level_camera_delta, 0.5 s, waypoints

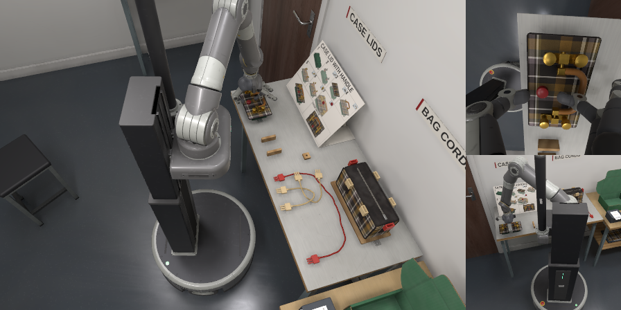R 73 1290 1159, 0 100 0, 96 0 28, 47, tips 0 -36 159, 30 124 157, 0 34 160, -30 124 158. Base. Camera 2164, -1 84 54, 100 1 0

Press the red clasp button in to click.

R498475497500500500498t500500499i500501500m500499500r500501499 B500500500
